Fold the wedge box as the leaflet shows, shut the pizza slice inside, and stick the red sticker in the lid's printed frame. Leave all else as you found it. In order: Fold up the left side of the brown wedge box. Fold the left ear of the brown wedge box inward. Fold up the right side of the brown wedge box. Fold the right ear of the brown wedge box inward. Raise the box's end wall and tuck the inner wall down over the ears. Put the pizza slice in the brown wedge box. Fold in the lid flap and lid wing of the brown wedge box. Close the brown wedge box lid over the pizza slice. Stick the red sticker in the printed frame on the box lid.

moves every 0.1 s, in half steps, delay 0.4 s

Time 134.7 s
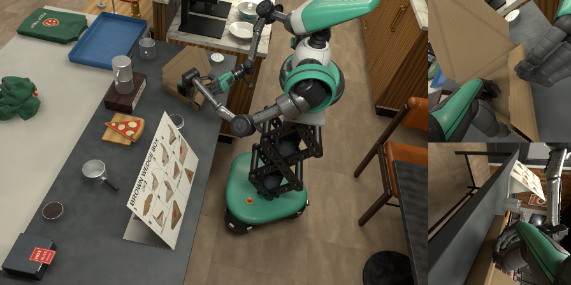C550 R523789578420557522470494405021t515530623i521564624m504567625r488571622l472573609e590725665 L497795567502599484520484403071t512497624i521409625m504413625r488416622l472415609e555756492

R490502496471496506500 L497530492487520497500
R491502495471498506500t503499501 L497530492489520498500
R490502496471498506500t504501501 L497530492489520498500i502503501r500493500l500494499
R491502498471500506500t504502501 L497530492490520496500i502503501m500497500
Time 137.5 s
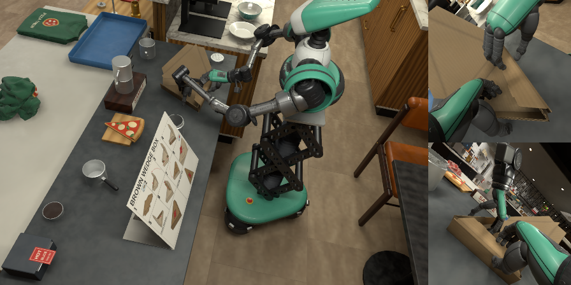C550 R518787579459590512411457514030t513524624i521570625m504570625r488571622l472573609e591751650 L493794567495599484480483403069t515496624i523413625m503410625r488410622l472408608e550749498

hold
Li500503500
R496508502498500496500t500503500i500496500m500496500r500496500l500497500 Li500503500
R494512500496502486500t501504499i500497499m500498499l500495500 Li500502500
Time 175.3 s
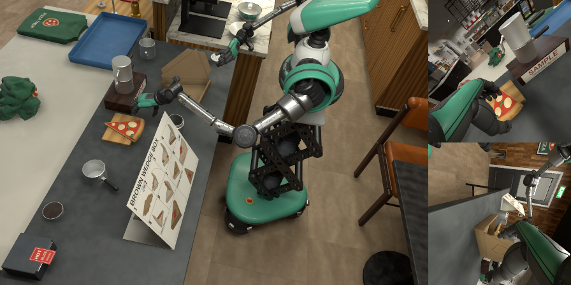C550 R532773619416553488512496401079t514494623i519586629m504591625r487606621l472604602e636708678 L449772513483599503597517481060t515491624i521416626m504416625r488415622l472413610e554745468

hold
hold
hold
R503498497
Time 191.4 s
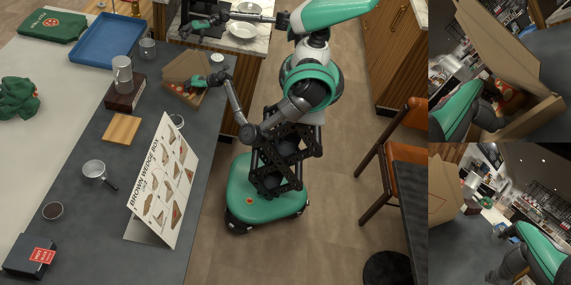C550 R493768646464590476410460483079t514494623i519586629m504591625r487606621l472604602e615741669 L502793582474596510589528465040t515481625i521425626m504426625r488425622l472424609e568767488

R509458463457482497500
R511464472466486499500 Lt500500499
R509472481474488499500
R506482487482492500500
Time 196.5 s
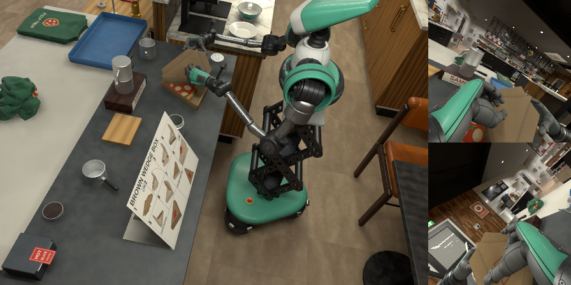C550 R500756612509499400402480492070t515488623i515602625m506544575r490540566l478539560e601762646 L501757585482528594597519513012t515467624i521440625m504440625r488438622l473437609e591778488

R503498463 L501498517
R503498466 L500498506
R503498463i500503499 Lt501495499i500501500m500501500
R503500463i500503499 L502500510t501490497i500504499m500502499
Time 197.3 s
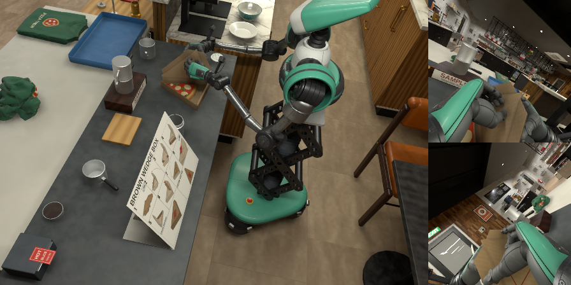C550 R500756600509489401402480493071t515488623i515604624m506544575r490540566l478539559e602766641 L500757595481528594597519513011t514467624i520441625m504440625r488438622l473437609e588778495

R500516484t500505502i498495502e500500500 L499500510500502500500t501503501i501499500m500499500
R499516489t499507502i497493502 Lt501505502i501497501m500498501
R501514487i496492503 Lt500506502i500496501
Rt496508503i496491503m501500500 Lt500507503i500496502
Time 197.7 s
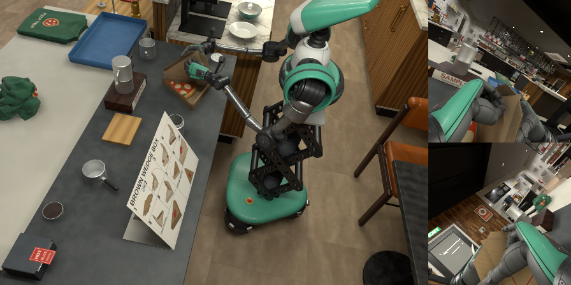C550 R500756596510489401402480493079t516484622i517611622m506544575r490540566l478539559e602767639 L500757596481528594597519513000t515456621i520445623m504443624r488438622l473437609e589778496

Rt495508503i496490503 Lt500508503m500499500
Rt494509503i495489504
Rt493510503i494488504 Lt500509503i501495502
Rt495510503i495492503
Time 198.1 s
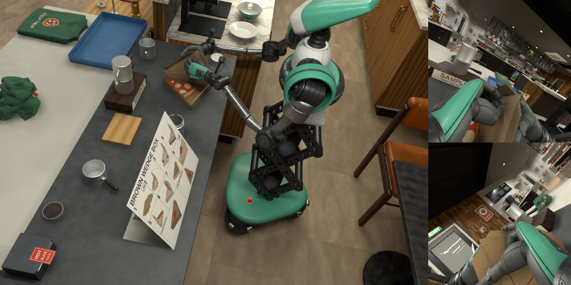C550 R500757596510489401403479492078t519484622i519611622m506543575r490540566l478539560e602766640 L500757596482528594597519513000t515457621i521445623m504441625r488438622l473437609e588778495

R501514490t496513503i497495502
R501516490t497516502i498496501
R501516493t496515502
Rt496516502
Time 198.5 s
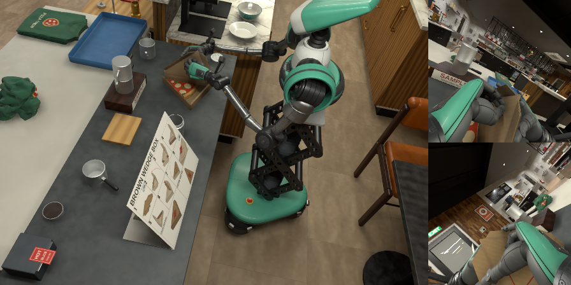C550 R500757596510489401403479493077t518484622i518610622m506543574r490540566l478539559e602766640 L500757596482528594597520513000t515457621i521445624m504440625r488438622l473437609e588778495

R498512493t495510502i495486504
Rt495512502i495478506m500500498r500500499l501500499
R498510493m500500497r500500498l501500498 L502500510
R500508494t495513503i495481506m500500497r500500497
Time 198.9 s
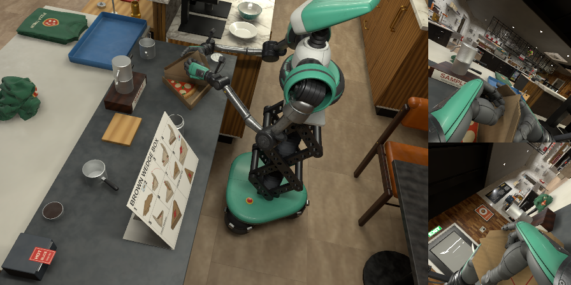C550 R500757596510489401403479492073t520490623i520613621m506544575r490540566l478539559e602766640 L500757596482528594597520513000t515457622i521444624m504440625r488438622l473437609e588778496

Rt496515503 L502502507
R501508496 L503500505
R501506496i496485504m500500498r500501499l500500499 L504500501
R503506497 L504500495
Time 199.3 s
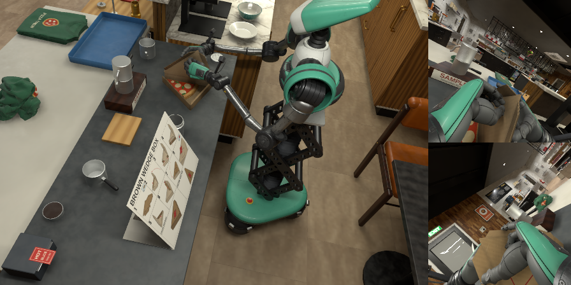C550 R500757596510489401403479492072t520489623i520609623m506544573r490540565l479539558e602766640 L500757596482528594597520513001t515458622i521443624m504440625r488438622l473437609e588778496

R503504497 L503500487
R501502498 L503500473t501510503
R500500497t496512502i497486503 L504500453t501509502m500499500
R501500498t497510501i498487502 L504498435t501507502
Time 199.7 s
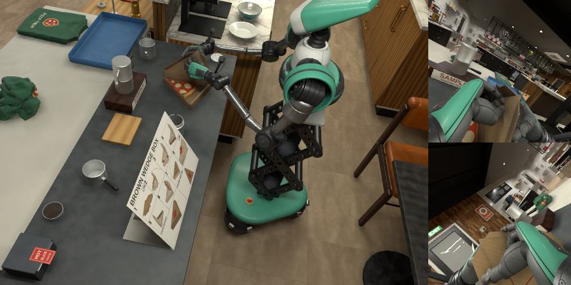C550 R500757596511489401403479492071t519489623i518606624m506544571r490540563l479539557e602766640 L500757596482528594597520513003t514458622i521440626m504440625r488438622l473437609e588778495

R501500498t499507501i498489502r500500499l500501499 L506498420t500501500
R503498500t499506500i498491501m500500499 L506496415t500498500
Rt499507500i498490501 L506496417t500497499
R502498501t500507500i499491500m500500498r500500499l501500499 L505496430
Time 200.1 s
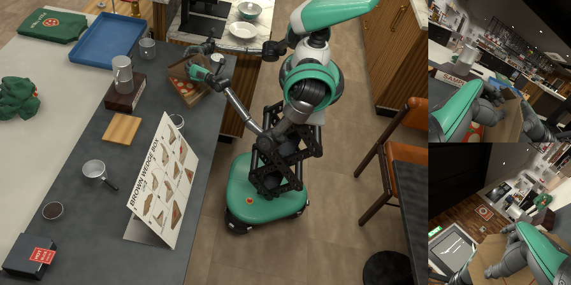C550 R500756596511489401402479492055t516501626i517598626m506544570r490541563l479539557e602766640 L501757589482528594597519513013t515468625i521440626m504440625r488438622l473437609e590778487

R502498501t500507500i499491500 L502498459
R502498501t500508500i499490500r500501499 L500500484
Rt500509499i500490499m500500499r500501499l500500499 L500500500
Rt500509499i500490499r500501498
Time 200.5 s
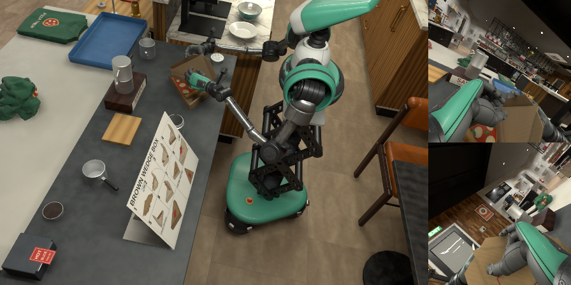C550 R501756596510489401402480492045t515507626i516590627m506544569r490541562l478540556e602766640 L502757573482528594597519513013t515467625i521440626m504439625r488438622l473437609e592775471

R500500500t500511498i500488498m500500499
Rt501523495i501478495m500500499l500501499
Rt501524494i501476494
Rt500522494i501478494m500501498r500500499l500501499
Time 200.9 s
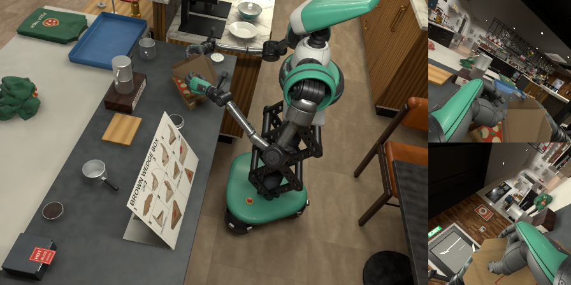C550 R501755596510489401402480492033t516514626i516580627m506544568r490542560l479540555e603766641 L502757569482528594597519513012t515467624i521440626m504439625r488438622l473437609e593774469

Rt500515496m500501498r500501498l500500498
Rt499507499i500492498m500501497l500501498
Rt499501501i499499501r500501498
Rt499498501i499502501
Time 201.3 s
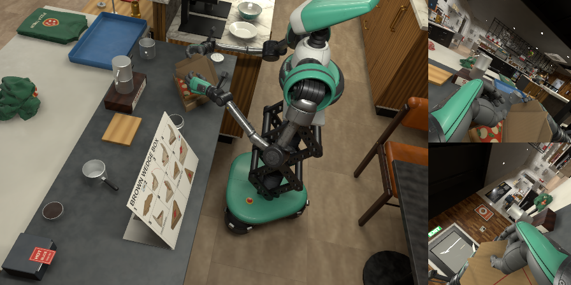C550 R501755596511489401402480492009t517530622i517566624m506544567r490542559l478541554e603766641 L502757569482528594597519513012t515467624i521440626m504439625r488438622l473437609e593774469

Rt499495501i499504501
Rt499498501i500500501m500500501r500499501l501499501
Rt499497502i500500501m500499503r500499502l501499502
Rt498497501m500499504r500499503l501499503
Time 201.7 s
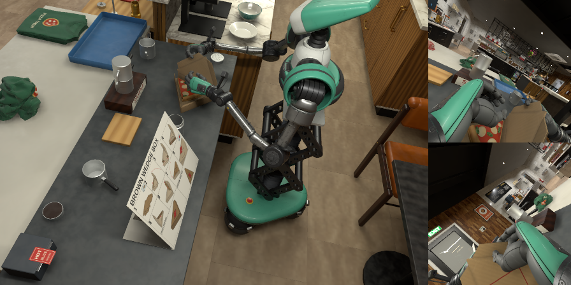C550 R501755596511489401402480492003t517535622i516561624m506545564r490543557l478542552e603766641 L502757569482528594597519513012t515467624i521440626m504439625r488438622l473437609e593774469

R501498498t499498501m500500502r500500501l500500501 L500502497495502503500t500505500i500495500m500496500r500496500l500496500
R501494498t500500499i500500499m500500498r500500499l500501499 L499506492482510508500t500510500i500489500m500490500r500491500l500491500e468470458
R501490498502498501500t500500499i500501499m500501497l500500498 L500510484472516513500t500511500i500489500m500489500r500491500l500491500
R498490499t501499499i500502500m500500498l500500499 L500512482468518515500r500493500l500492500
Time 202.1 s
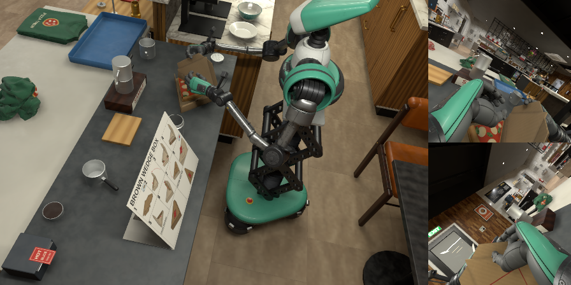C550 R501755596510489401402480492006t517533623i516564625m506544565r490542558l479541553e603766641 L502757569482528594597519513012t515467624i521440626m504439625r488438622l473437609e593774469

R499492502t501498500i500503500m500501499r500501499l500500499 L500514482466516515500
R499494504t500497500i500504500 L502514483464516516500
R499492507t499490501i499508500m500500503r500500502l500500502 L502512483464518516500
R499490510t498484502i499514501m500499506r500498505l500499502 L502512483466518515500
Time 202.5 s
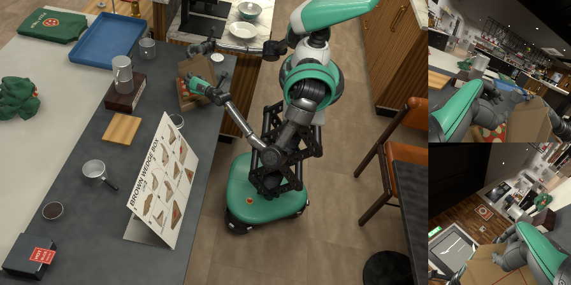C550 R501754596511490401402480491007t517532623i516565624m507545564r490542558l478541552e602766641 L503759567487539591596526503032t515476624i521430626m504430625r488430622l473428609e585766460

R500488516t498480502i499518501m500498508r499499504l501498505 L502512483466518515500
R499488523t499479501i500519501m500499506r499501504l500499503 L503514484466518515500
R498490536t499479500i500519500m500500504r500500503l500500503 L502514486466518515500
R495492551t500483500i500517499m500500502r500500502l500500502 L503514487466518515500
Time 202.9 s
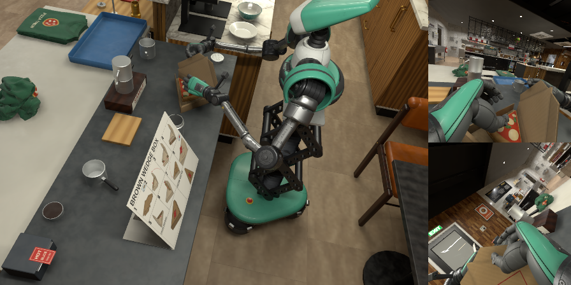C550 R501753597511490401402480491016t517526623i515571625m507545565r491542558l478541553e602765642 L503763564491559580592535484035t515478624i521428626m504428625r488428622l473425609e577755451

R493498566t500484498i500513498m500500502 L503514487466518515500
R491506574504500501500r500499501l501500501 L503514487466518515500e476464494
R490514571510498501500l501500501 L505516486466518515500e478466494
R488516553520498502500r500499501 L505516486466518515500
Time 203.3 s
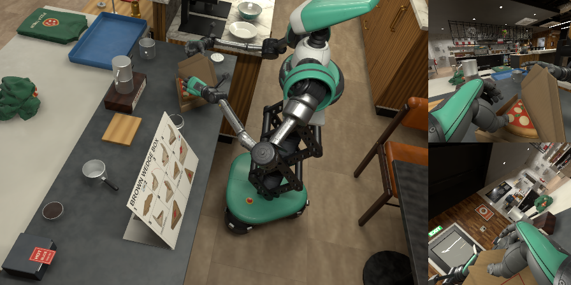C550 R500751602511490401402480491054t515501625i515596626m507543573r490542564l478540557e601763644 L504766560493576565585538465035t515478624i521428626m504428625r488428622l473425609e572746447

R489516530523498501500r500499501 L505518488466518515500
R495510512516498500500l500499501 L503520487466516515500
Rr500500501 L502530491468516515500
L497552497472514513500
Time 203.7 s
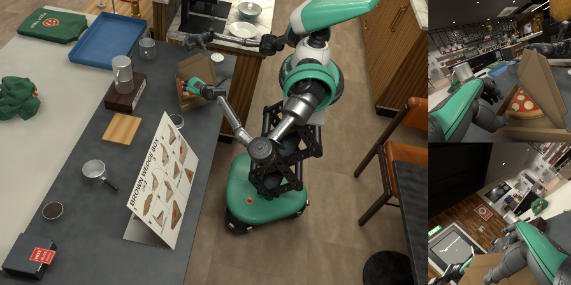C550 R498753616512494401403480490070t515489623i515604624m507543574r490541565l479540558e596758647 L504770557491588546576536446035t515478624i521428626m504428625r488428622l473425609e568740446

R500498500 L496560502479510508500
L497540503489506504500
hold
L500500500
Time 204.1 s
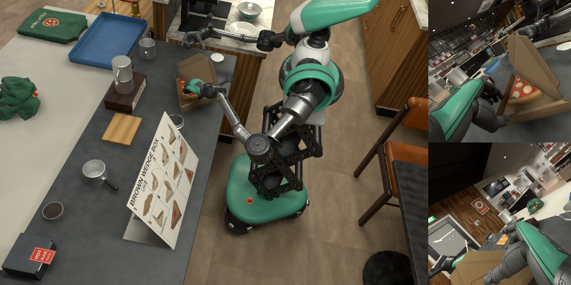C550 R497755619513503401403480487070t515488623i515604624m507543574r490540566l479539559e595756648 L505776554486595526565529430035t515478624i521428626m504428625r488428622l473425609e565739448

hold
hold
hold
hold
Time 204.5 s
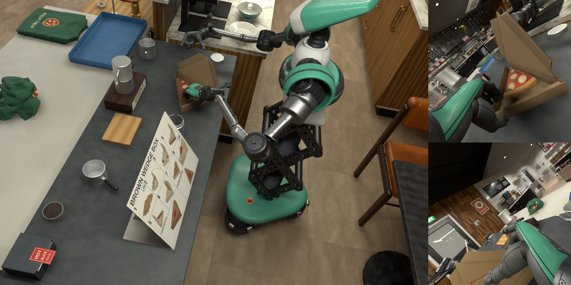C550 R497755619513503401403481487070t515488623i515604624m507543574r490540566l479539560e594756648 L504783554484597520562525426035t515478624i521428626m504428625r488428622l473425609e564740450

L500498500
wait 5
L500500500
L499508502
L496524502502504501500
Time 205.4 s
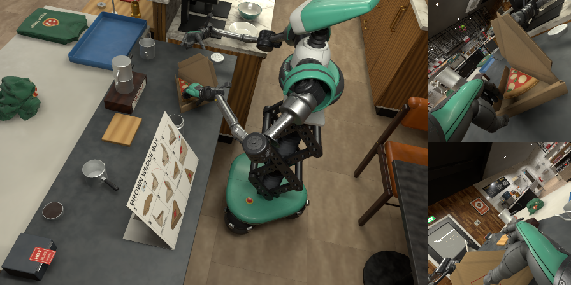C550 R497755619513503401403480487070t515488623i515604624m507543574r490540566l479539560e594756648 L504782554484597520562525426035t515478624i521428626m504428625r488428622l473425609e564740450

L495536503500506500500
L495538503500506500500
L495532506
L496530505
L499522504
L499512502
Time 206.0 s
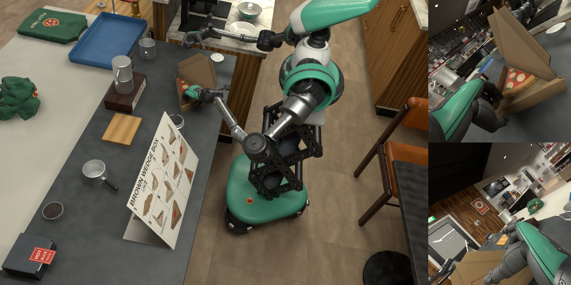C550 R497755619513503401403480487070t515488623i515604624m507543574r490540566l479539560e594756648 L503788554484597520560525424035t515478624i521428626m504428625r488428622l473425609e564742451

hold
hold
hold
Lt500498500i500502500r500501500
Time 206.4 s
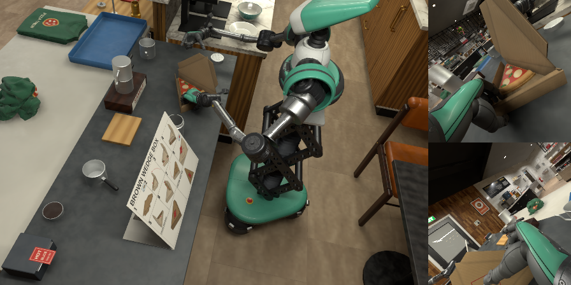C550 R497755619513503401403480487070t515488623i515604624m507543574r490540566l479539560e594756648 L502793555484597520559526424035t515478624i521428626m504428625r488428622l473425609e564744452

Lt500494500i500506500m500504500r500505500l500504500
hold
Lt500495500i500506500m500504500r500505500
Lt500496500i500506500m500504500r500505500l500505500
Lt500496500i500506500m500504500r500505500l500505500
Lt500496500i500506499m500504500r500505500l500505500
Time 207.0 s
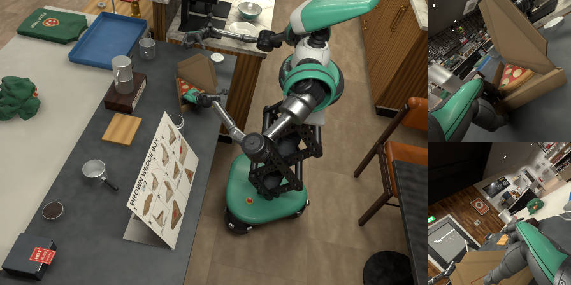C550 R497755619513503401403480487070t515488623i515604624m507543574r490540566l479539560e594756648 L502793555484597521559526424027t515474624i521433626m504430625r488432622l473428610e564744452

Lt500496500i500506499m500504500r500505500l500505500
Lt500496500i500506500m500504500r500505500l500506500
Lt500496500m500504500r500501500l500506500
Lt500496500i500505500m500504500l500506500
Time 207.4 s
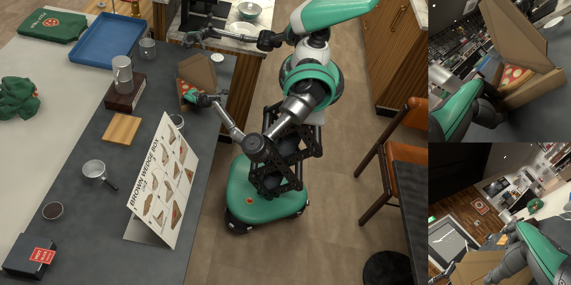C550 R497755619513503401403480487070t515488623i515604624m507543574r490540566l479539560e594756648 L502793555484597521559526424017t515469624i521440626m504435625r488437622l473433610e564744452

Lt500501500i500501500m500504501l500500499
Lm500504500
Lt500500499m500505500
Lm500506500
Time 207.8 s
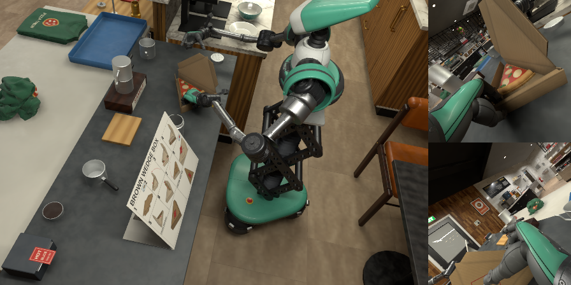C550 R497755619513503401403480487070t515488623i515604624m507543574r490540566l479539560e594756648 L502793555484597521559526424010t515467625i522445626m504440625r488440622l472439610e564744452

Lt500497499i499503499m500500499r500501500l500499500
Lt501490498i499506498m500501499
Lt501483496i499509497m500502498r500502499
Lt502481494i499510496m500505498r500503499
Lt502483494
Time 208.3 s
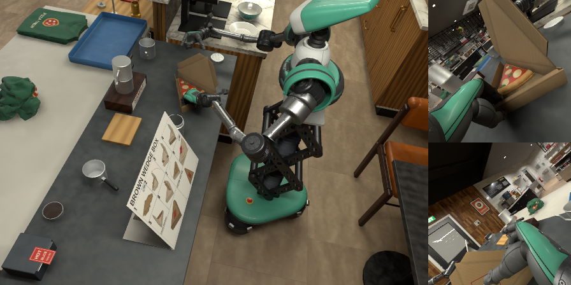C550 R497755619513503401403480487070t515488623i515604624m507543574r490540566l479539560e594756648 L502793555484597521559526424008t515468624i521445626m504444626r488440622l473438609e564744452

Lt502483494i499512496m500506497
hold
hold
hold
hold
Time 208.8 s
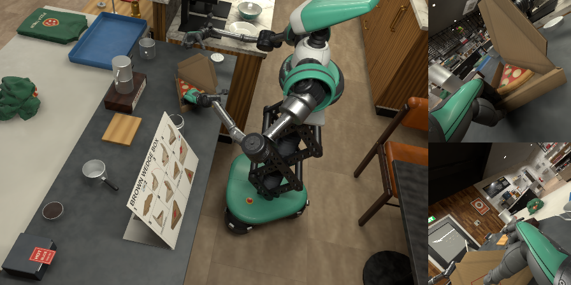C550 R497755619513503401403480487070t515488623i515604624m507543574r490540566l479539560e594756648 L502793555485597520559526424005t515465624i521446626m504444625r488441622l473437609e564744452

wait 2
L506500505499492502500
L511500509499484502500
L518500516500474500500
L521500518500468500500
L524500524500464500500
L526502525499462502500e511544539
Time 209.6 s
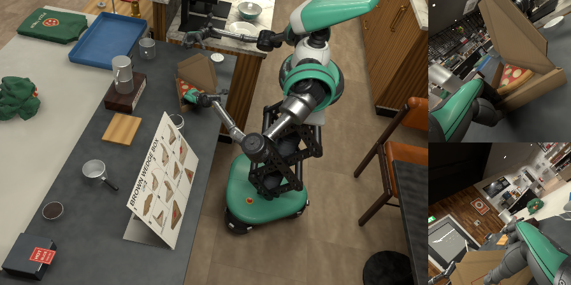C550 R497755619513503401403480487070t515488623i515604624m507543574r490540566l479539560e594756648 L503793556484597520561526425005t515465624i521446626m503444625r488441622l472437609e565746453

L524502527499460502500
L526502525499460502500
L526502525500460500500
L524502524500460500500
